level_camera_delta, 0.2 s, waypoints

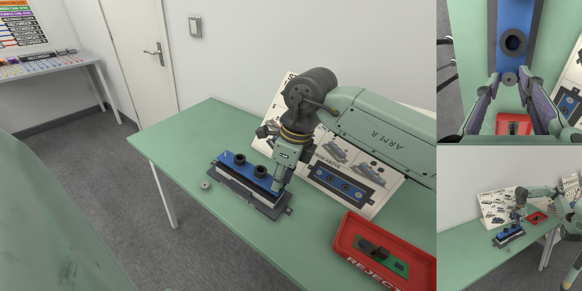R 161 378 306, 0 100 0, 60 0 80, 32. Base. Camera 476, 0 64 76, 100 0 0

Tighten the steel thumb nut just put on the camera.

R500500500500441500500 B500500500
